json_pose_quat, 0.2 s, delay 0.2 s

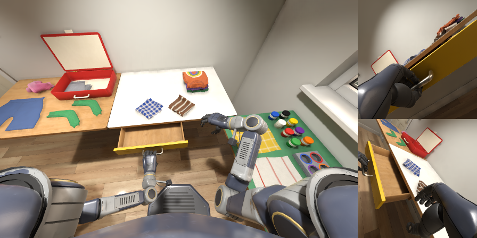R 439 -158 873, 15 19 -97, 60 76 24, 52, tips 15 13 125, 21 80 126, 4 81 125, -12 81 121, -27 83 109. L 358 153 682, 66 7 -74, -74 -8 -67, 0, tips 17 -49 120, 22 -58 124, 3 -50 126, -12 -59 120, -27 -79 109. Base. Head 0 54. Camera 104 0 1431, 58 0 -81, 0 -100 0
{"right": {"position": [0.439, -0.158, 0.873], "rotation": [0.041, 0.328, 0.937, 0.115], "gripper": 0.052, "thumb": [0.015, 0.013, 0.125], "index": [0.021, 0.080, 0.126], "middle": [0.004, 0.081, 0.125], "ring": [-0.012, 0.081, 0.121], "little": [-0.027, 0.083, 0.109]}, "left": {"position": [0.358, 0.153, 0.682], "rotation": [0.265, -0.693, 0.626, -0.240], "gripper": 0.000, "thumb": [0.017, -0.049, 0.120], "index": [0.022, -0.058, 0.124], "middle": [0.003, -0.050, 0.126], "ring": [-0.012, -0.059, 0.120], "little": [-0.027, -0.079, 0.109]}, "base": [0.000, 0.000, 0.000], "head": [0.001, 0.950]}

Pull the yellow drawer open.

{"right": {"rotation": [0.041, 0.328, 0.937, 0.116], "index": [0.021, 0.081, 0.125], "ring": [-0.013, 0.081, 0.121]}, "left": {"position": [0.354, 0.155, 0.684], "rotation": [0.267, -0.696, 0.622, -0.240], "thumb": [0.020, -0.072, 0.106], "index": [0.021, -0.045, 0.119], "middle": [0.006, -0.032, 0.116], "ring": [-0.012, -0.059, 0.121]}, "base": [-0.044, -0.005, 0.001], "head": [0.003, 0.950]}
